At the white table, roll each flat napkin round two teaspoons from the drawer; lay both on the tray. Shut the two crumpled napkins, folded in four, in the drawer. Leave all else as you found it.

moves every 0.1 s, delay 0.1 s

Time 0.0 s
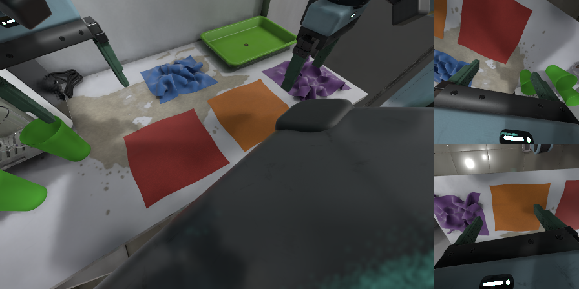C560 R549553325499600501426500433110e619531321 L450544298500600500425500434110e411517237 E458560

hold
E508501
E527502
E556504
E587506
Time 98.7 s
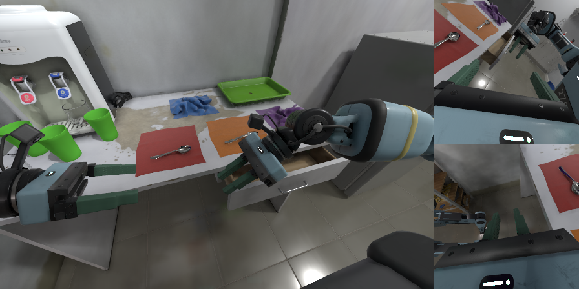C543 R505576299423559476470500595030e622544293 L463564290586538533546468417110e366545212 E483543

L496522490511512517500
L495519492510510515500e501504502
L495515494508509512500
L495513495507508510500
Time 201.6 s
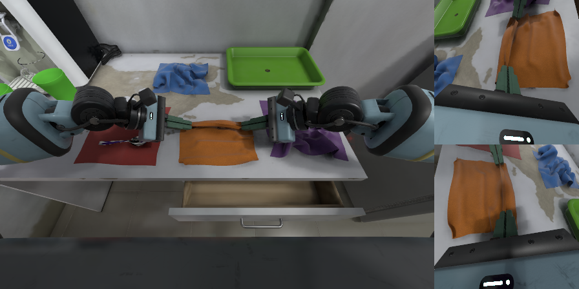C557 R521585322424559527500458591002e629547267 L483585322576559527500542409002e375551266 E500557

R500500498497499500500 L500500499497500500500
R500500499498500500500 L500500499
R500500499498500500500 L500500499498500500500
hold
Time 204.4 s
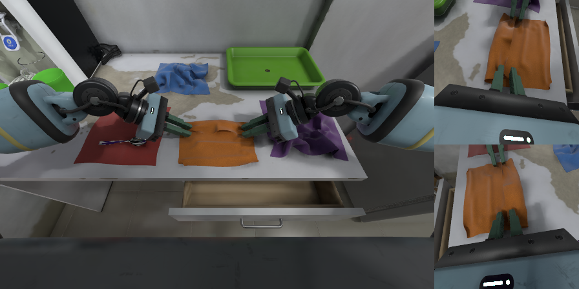C557 R521587318423563507500489599014e626548269 L483586317576564506500510401014e378551269 E500557

R500500489495500500512 L500500488495500500512
R500498488495500500500e501496499 L500498488496500500500
R500495489495499500500e502493499 L500495489496500500500
R501490491496500500500 L500490491496500500500
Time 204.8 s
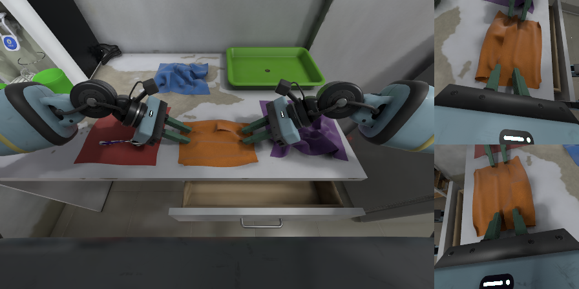C557 R521586313423564502500497600026e627547269 L483586312576565502500503400026e377550268 E500557

R500489490 L500489491497500500500
R500491489499500500500 L500491489
R500494488 L500494487499500499500
R500496487 L501496487
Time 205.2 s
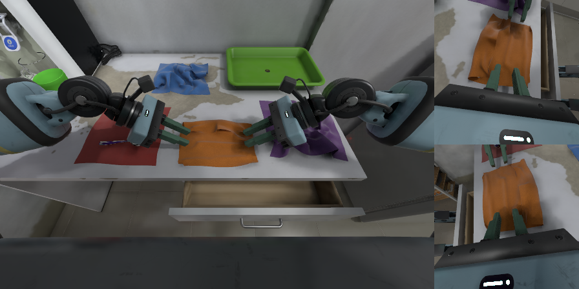C557 R521582308423564500500500600026e629545267 L483582307577564500500500400026e375549266 E500557

R500497487 L500498488
R500498489 L500498489e497495497
R500498492 L500498491
R500499495 L500498495
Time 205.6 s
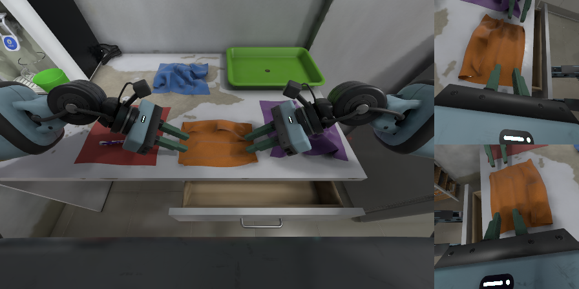C557 R521581303423564500500500600026e631544265 L483581303577564500500500400026e374547264 E500557

R500499498 L500500497
R500500499
L500500500
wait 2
R500501497499499500497 L500502498500500500497
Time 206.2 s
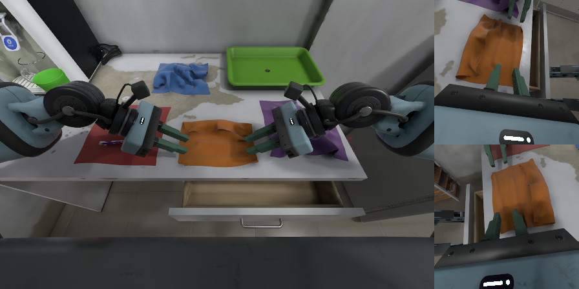C557 R521581302423564500500500600026e631544265 L483581302577564500500500400026e373547264 E500557

R500503495499499500497 L500503495500500501497
R500505492 L500505491
R500507490500500499500 L500507489
R499510492 L500510490500499500500
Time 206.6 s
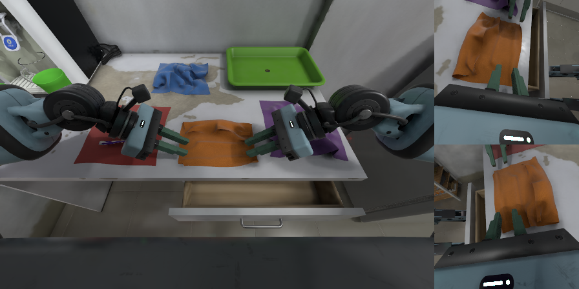C557 R521582299423564499499500600023e632545264 L483582299576565500500500400023e372548263 E500557

R500511495 L500511493
R500510497 L500510497
R500507499 L500507499
L500504500
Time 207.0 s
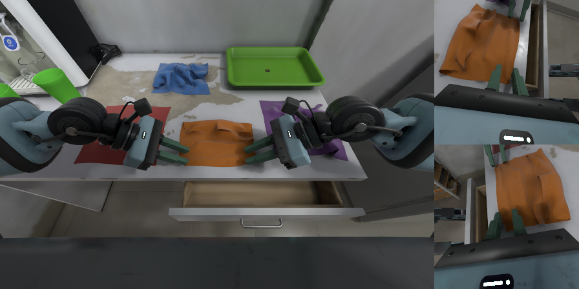C557 R521587297424564499499500600023e632546263 L483587296576565501501500400023e372549261 E500557

R500501500
hold
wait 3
R500501500 L500501500
R500502500 L500502500
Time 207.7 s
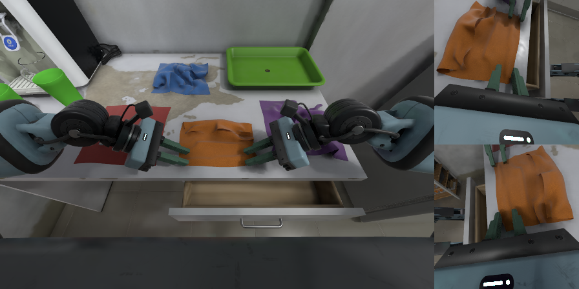C557 R521587297424564499499500600023e632546263 L483587296576565501501500400023e372550261 E500557

R500502500 L500502500
R500502500 L500502500
R500502500 L500502500
R500502500 L500502500
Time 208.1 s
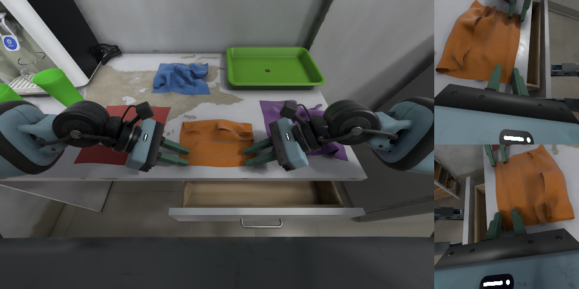C557 R521588297424564499499500600023e632547263 L483588296576565501501500400023e372550261 E500557

R500502500 L500503500
R500502501500499500497 L500503500500500500497
R500503502 L500503501
R500503502500500500497 L500502502500500500497
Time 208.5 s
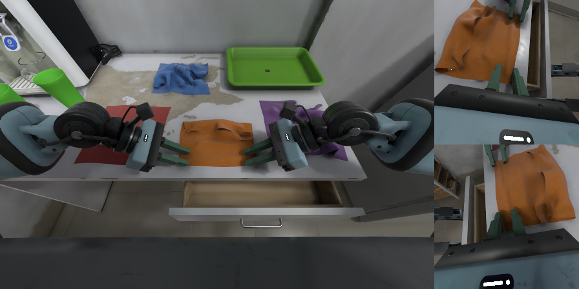C557 R521588298423564499499500600020e632547264 L483588297577564501501500400020e372550261 E500557

R500502502 L500502503500500501497
R500502503499500499497 L500502503500500501497
R500502503 L500502503500500500497
R500502503500500500497 L499502503500500500497
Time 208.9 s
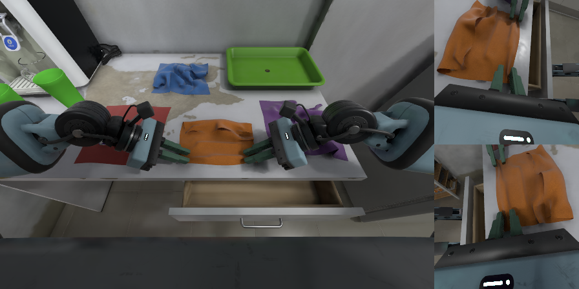C557 R521588299423564499499500600014e631547264 L483588298577564501501500400014e372550262 E500557

R500502503 L500502503500500501497
R500502502500500499497 L500502502500500501497
hold
R500502501500500500497 L500502501499500500497
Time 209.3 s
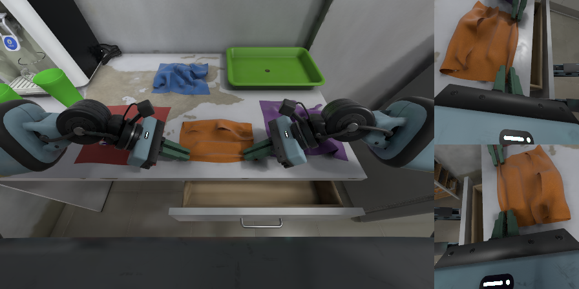C557 R521588300423564499499500600005e631547264 L483588299577564501501500400008e373550262 E500557

hold
L500502500500500501497
hold
hold
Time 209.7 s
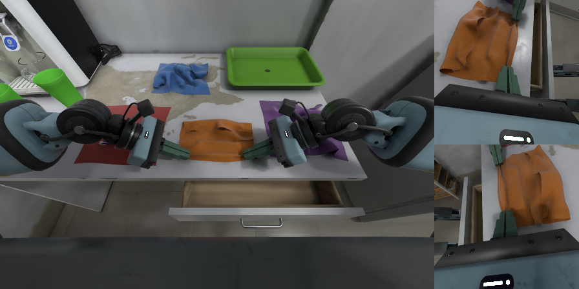C557 R521588300423564499499500600002e631548264 L483588299576564501501500400001e373550262 E500557

R500502500500500499506 L500502500500500500506
L500502501
R500500501499500499500 L500500501
R500498502 L500498502499500501500
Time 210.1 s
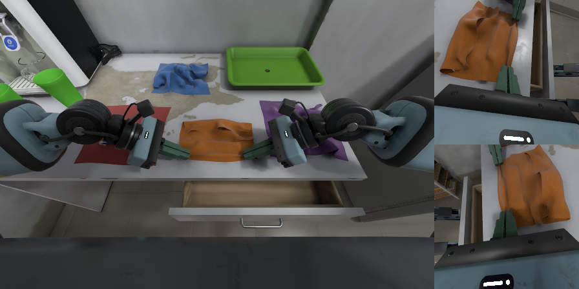C557 R521588300423564499499500600002e631547264 L483588299577564501501500400002e373550262 E500557

R500493503498500500500 L500493504498501500500
R500489503498500500500 L500489505497501500500
R500486505497500500500 L500487507497500500500
R500484507496501500500 L500485509496500500500
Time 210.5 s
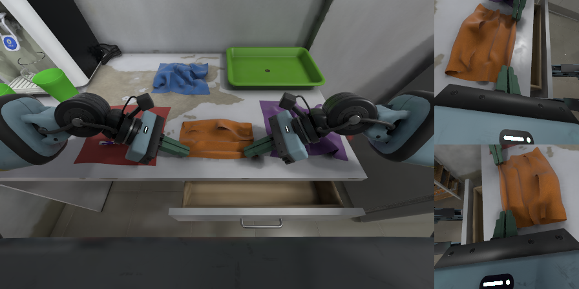C557 R521585301424565497499503600002e630546266 L483585300576565498500497400002e374549264 E500557

R500484510495501500500 L500484511495500500500
R500485513494500500500 L501485513494500500500
R500486515494500500500 L500485514494500499500
R500487515493500500500 L500486515494500499500
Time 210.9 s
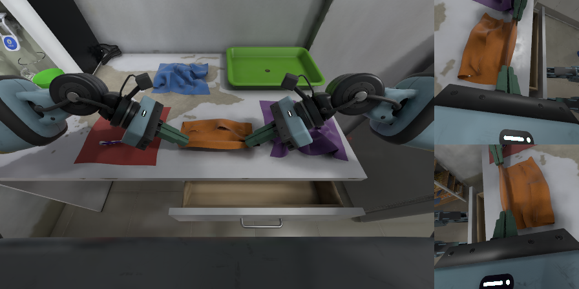C557 R521578306424564492500512599002e628544269 L483578306576564493500489401002e377548268 E500557

R500488516493500500500 L500489516493500500500
R500490518493500500500 L500490518493500500500
R500494518493500500500 L500493518493500500500
R499495519493500499500 L500495519493500500500
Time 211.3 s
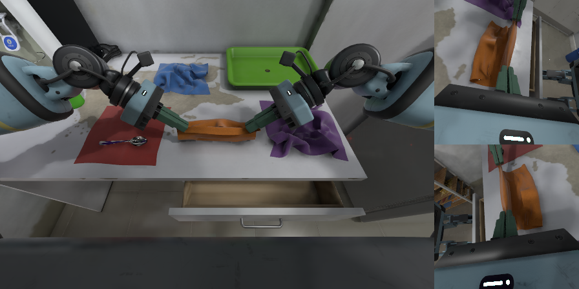C557 R521573313424563485500522597002e623544274 L483573313577563486500479402002e381547273 E500557

R499496519493500499500 L500496519493500500500
R500498519493500500500e487497512 L500498519493500501500
R500503519493500500500 L500503519493499501500e514498512
R500507519493501500500 L500507518493499500500e514500511
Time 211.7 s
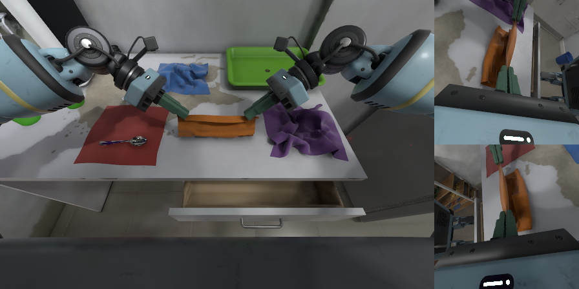C557 R521571322424561478500533594002e616543280 L483571321576561479500468405002e388547279 E500557

R500509518493501500500 L500508518493500500500
R500510517493500500500 L500510517493500500500
R500512515495500500500 L500512516494500500500
R500515513496500500500 L500515514495500500500
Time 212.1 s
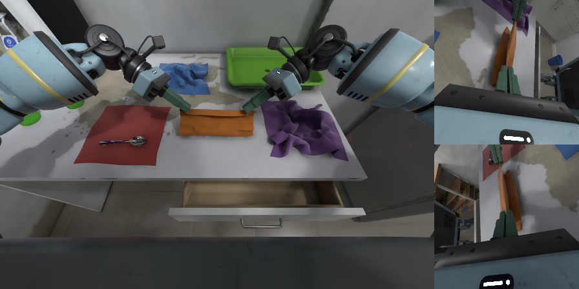C557 R521576330424558472500543590002e609546284 L483575329577558473500458409002e395549283 E500557

R500516511497500499500 L500516511497500500500
R500516510497500499500 L500516509498500500500
R500514507 L500514507498499500500
R500512503 L500512504
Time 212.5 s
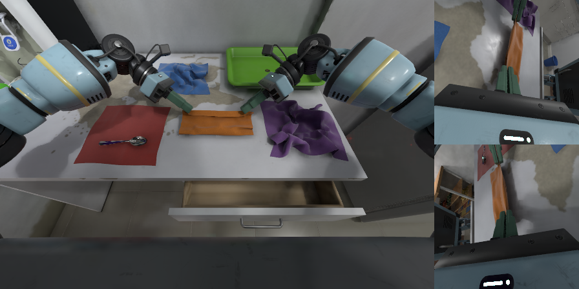C557 R521582334424557469500547588002e604549287 L483582334577557470500453412002e400552286 E500557

R500509502 L500509502
R500506502 L500506501
L500503500
L500501500
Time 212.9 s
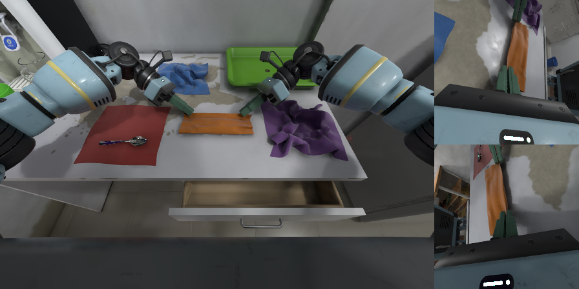C557 R521586335424557469500547588002e604550287 L483586335577556470500453412002e400553286 E500557

hold
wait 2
L500500500501500500500
R500500501501500500500 L500500501
R500500502 L500500502501500500500
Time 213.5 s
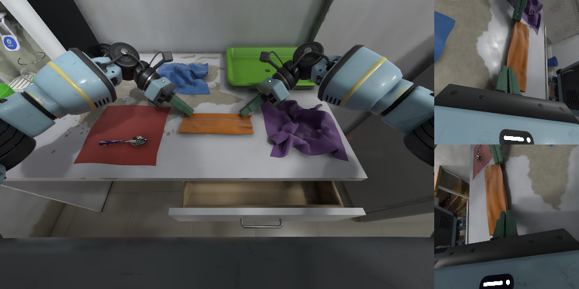C557 R521586335424558469500547588002e604550287 L483586335577557471500453411002e400553286 E500557

R500500502502500501500 L500500502502501500500
R500500502502500501500 L500500502503500500500
R500500502502500500500 L500499502502500500500
R500500502502500500500 L500500502502500500500
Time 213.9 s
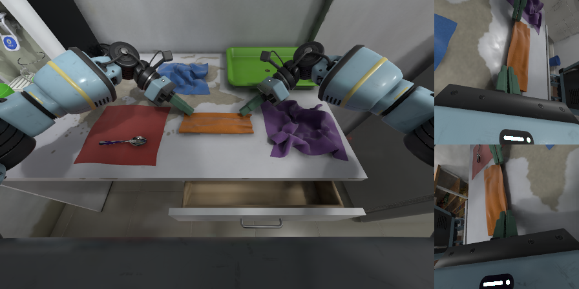C557 R521586336424558471500544590002e604550287 L483586336577558472500456410002e400553286 E500557

R500500502503500500500 L500500503503500500500
R500500503503500500500
R500500503502500500500 L499500502502500500500
R500500503502500500500 L500500503503500500500
